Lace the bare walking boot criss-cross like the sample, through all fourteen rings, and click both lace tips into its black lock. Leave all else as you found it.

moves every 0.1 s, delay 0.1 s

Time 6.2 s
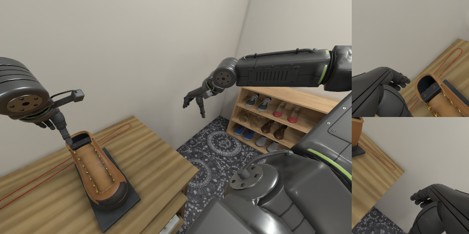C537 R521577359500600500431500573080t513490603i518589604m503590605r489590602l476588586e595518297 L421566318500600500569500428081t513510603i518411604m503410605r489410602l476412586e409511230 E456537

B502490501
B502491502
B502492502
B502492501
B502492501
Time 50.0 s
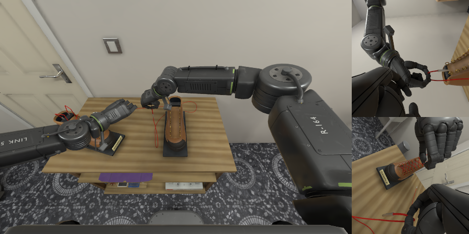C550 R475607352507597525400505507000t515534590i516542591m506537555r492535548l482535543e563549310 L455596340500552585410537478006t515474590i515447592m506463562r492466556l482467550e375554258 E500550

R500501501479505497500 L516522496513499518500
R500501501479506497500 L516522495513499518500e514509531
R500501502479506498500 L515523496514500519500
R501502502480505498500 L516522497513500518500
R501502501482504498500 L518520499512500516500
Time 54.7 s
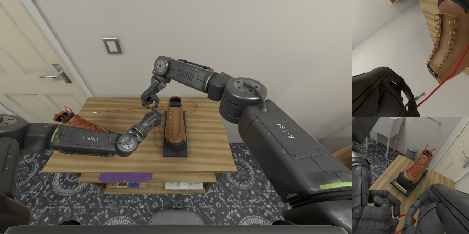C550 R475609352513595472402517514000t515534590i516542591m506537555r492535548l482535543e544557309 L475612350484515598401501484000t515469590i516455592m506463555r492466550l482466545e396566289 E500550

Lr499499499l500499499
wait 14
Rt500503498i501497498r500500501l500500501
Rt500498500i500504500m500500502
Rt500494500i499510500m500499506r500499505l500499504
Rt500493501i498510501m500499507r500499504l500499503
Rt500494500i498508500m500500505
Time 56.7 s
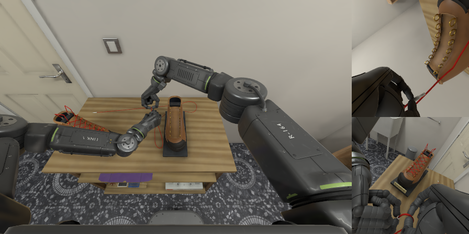C550 R475609352513595472402517514000t515530590i516548591m506536559r492534551l482534546e544557309 L475612350484515598401501484000t515469590i516455592m506463555r491465549l482465544e396566289 E500550

Rt500497500i499503500r500500502l500500501
Rl500500501
Rr500500503l501499503
hold
hold
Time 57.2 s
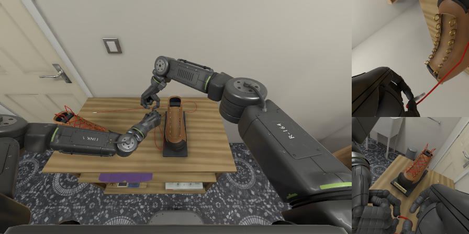C550 R475609352513595472402517514006t515526590i515553591m506536562r492534555l482533549e544557309 L475612350484515598401501484000t515469590i516455592m506463555r491465549l482465544e396566289 E500550

hold
hold
hold
hold
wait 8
R501494500 L501499499498499496500
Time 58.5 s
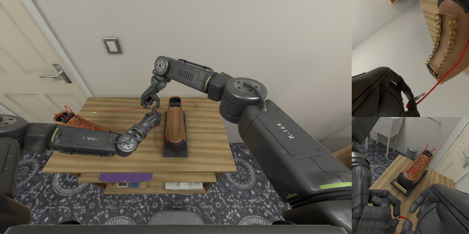C550 R475609352513595472402517514006t515526590i515553591m506536562r492534556l482533550e544557309 L475612350484515598401501484000t515469590i516455592m506463555r491465549l482465544e396566289 E500550

R500490501 L501498499496498492500
R501487502500502500500 L501498500493497487500e499500499
R502488501500503501500 L501498500492497484500
R505491501500506501500 L501497500491497482500
R508494500500509502500 L500497500490496481500
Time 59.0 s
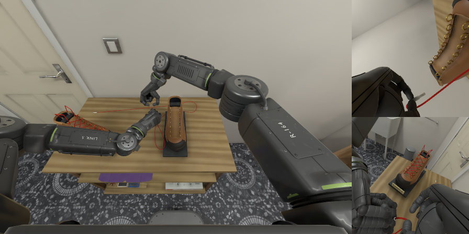C550 R475605353512595471403517516006t515526590i515553591m506536562r492534556l482533550e543556309 L475612350484526595403516480000t515469590i516455592m506463555r491465549l482465544e396567289 E500550

R512499499499513502500e524497503 L500497500490496480500
R514503497499515502500 L500498501490496480500
R516507496499516502500 L500498501490496480500e497502496
R517509495499517503500 L500497501490497480500
R518510495499518503500 L499498500490497480500
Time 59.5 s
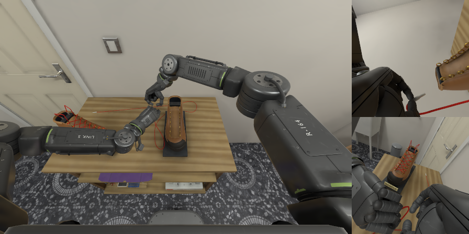C550 R480605353503595469408514536006t515526590i515553591m506536562r492534556l482533550e555554310 L475612350490545589414540469000t515469590i516455592m506463555r491465549l482465544e394569286 E500550

R518511495499518503500 L499498500490496480500
R518511495499518503500 L499498501490496480500
R518511495498518503500 L499499501490496481500t501496498m500499499r500499499
R518511495498519503500 L499501502489496482500
R517510495499519503500 L499505501488495483500e500501500
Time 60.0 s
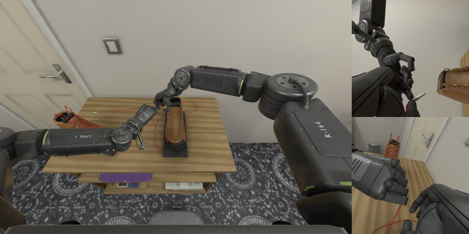C550 R487611351489594468421511560006t515526590i515553591m506536562r492534556l482533550e569554309 L475612351501561579431558457000t515469590i516455592m506463554r491465548l482465544e392570283 E500550

R517510494499518503500 L499511502486494485500
R517510495499518503500e519493495 L499517503485494487500
R518511495498518503500e516493495 L499522504483493488500
R517511495499518503500e515492495 L499525504482493489500
R517512494499518503500e514495495 L499526503481493490500
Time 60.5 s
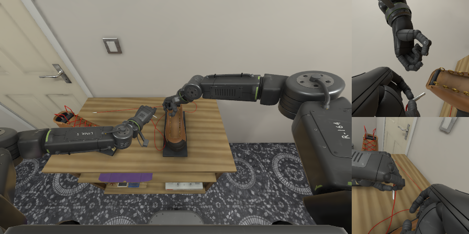C550 R494616349476593472441510580006t515526590i515553591m506536562r492534556l482533550e579551306 L474620352510577564450559437000t515469590i516455592m506462554r491464548l482465544e392572283 E500550

R517513493499519503500e513496495 L499526503481493490500
R517514493498519503500 L499526504481493490500
R516516492498518503500 L500525503482493490500
R516517492498518502500 L504523501484494491500
R515519492499518502500 L509521498486495492500
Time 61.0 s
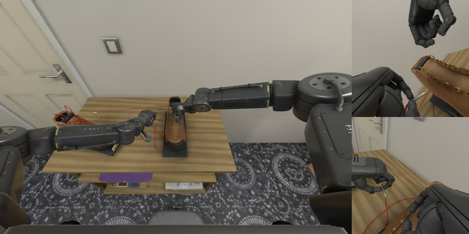C550 R501622347465591478465509593006t515526590i515553591m506536562r492534556l482533550e586551303 L474632354517590540466544417000t515469590i516455592m506462554r491464548l482465544e395573286 E500550

R515519492499519503500 L517517495489496493500
R515520491499519503500 L523514491492496494500
R516520491499519503500 L528512489494497495500
R516520492499518503500 L530511488496497495500e519514510
R515520492499518503500e509523490 L531511488496498495500e520514510
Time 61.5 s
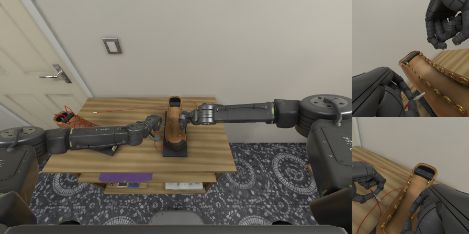C550 R507631344456589488493510599006t515526590i515553591m506536562r492534556l482533550e593562299 L483640351524593528475534409000t515469590i516455592m506462554r491464548l482465544e401578289 E500550

R513520492499517503500e506521491 L530511488497498495500e520515508
R512520493499516502500 L528511489497498495500e519515506
R509520494499514502500 L524512490497498496500
R505519495500511501500 L519514493
R501518497500508501500 L514515495499499499500
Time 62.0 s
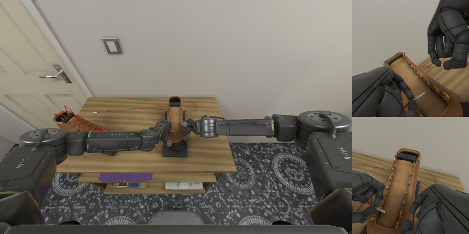C550 R512640342451587498517512598006t515526590i515553591m506536562r492534556l482533550e596572294 L495645346530592524480530407000t515469590i516455592m506462554r491464548l482465544e409585292 E500550

R497516499500505500500 L511514497
R495513500 L508512498
R496510500500501500500 L505509498
R497507500 L503506498
R498503500
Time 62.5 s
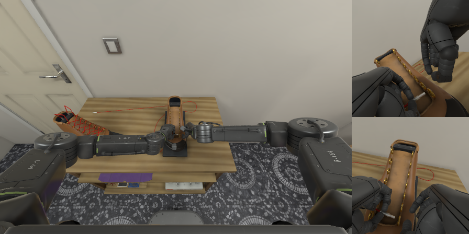C550 R511647342451587501523513596006t515526590i515553591m506536562r492534556l482533550e593578294 L499651345530592523481530407000t515469590i516455592m506462554r491464548l482465544e414590292 E500550

hold
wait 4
R499499499 L499500500
hold
hold
L499499499
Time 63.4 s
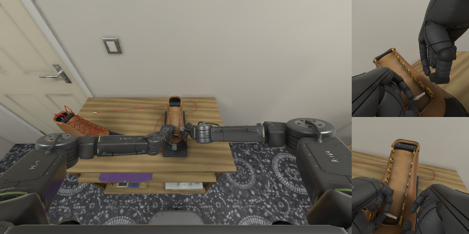C550 R511647342450587501523512596006t515526590i515553591m506536562r492534556l482533550e593578294 L499652345530592523481530407000t515469590i516455592m506462554r491464548l482465544e414590292 E500550

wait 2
R500501499500499500500 L502500499
R499503499500497500500 L503500499
R499506499500495500500 L505500499
R499507500500494500500 L506500498
R499507500500494499500 L508500498
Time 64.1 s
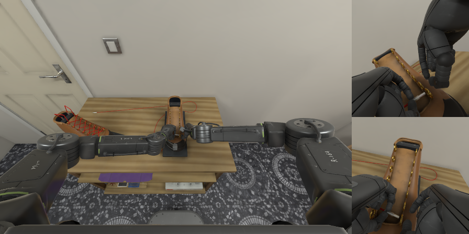C550 R510649342450587499519513597006t515526590i515553591m506536562r492534556l482533550e592579294 L500652345530592524481530407000t515469590i516455592m506462554r491464548l482465544e415591292 E500550

R498506500500494500500e496497504 L509500497
R498506499501494500500 L509499497
R498507499500494500500 L508499497e507500504
R499505499500495499500 L507499497e506499504
R499504499
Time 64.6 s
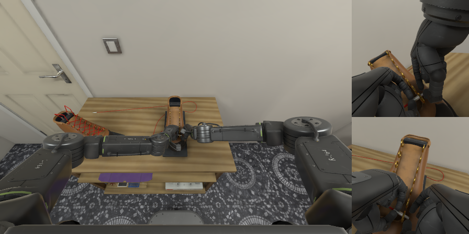C550 R509652342451587494510512599006t515526590i515553591m506536562r492534556l482533550e591578295 L504652344530592523481530407000t515469590i516455592m506462554r491464548l482465544e418592293 E500550

R499501499500498500500 L503499498
hold
R500499499
hold
hold
Rt500502500i500498500
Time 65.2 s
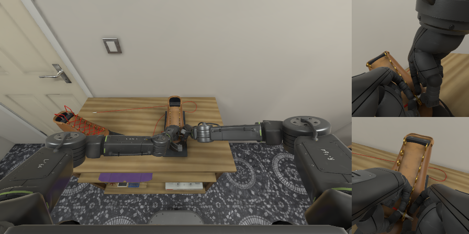C550 R509653342451587493508512599006t515526590i515553591m506536562r492534556l482533550e591578295 L505652344530592523481530407000t515469590i516455592m506462554r491464548l482465544e419592294 E500550

Rt500504500i501495500
hold
Rt500503500i501495500
Rt500502500i500495500
Rt500502500i500495500
Rt500503500i501496500
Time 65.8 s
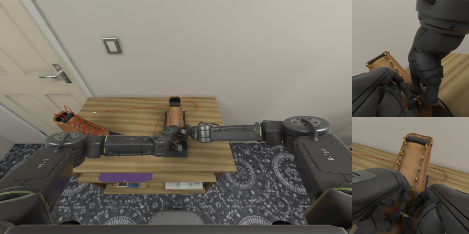C550 R509653342452587493508513599000t515530590i516547592m506536562r492534556l482533550e591578295 L505652344530592523481530407000t515469590i516455592m506462554r491464548l482465544e419592294 E500550

Rt500504500i500499500
Rt500501499i500498499r500500499
Rt500503498i500495497m500500498r500500497l500500498
Rt500502498i501495497m500500497
Rt500504498i501495497l501500498
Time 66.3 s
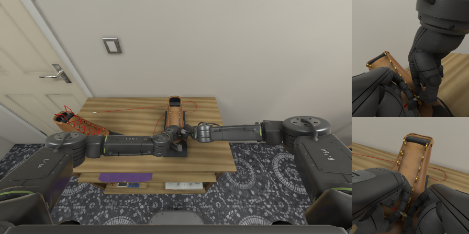C550 R509653342452587493508513599000t515532590i516545592m506536562r492534555l482533550e591578295 L505652344530592523481530407000t515469590i516456592m506462554r491464548l482465544e419592294 E500550

Rm500500497r500500498l501500498
Ri501495497r500500498
Rt500503499m500500497r500500498l500500498
hold
Rm500500498r500500498l500501498 Lt501497499i500502499
Lt500499500i500501500
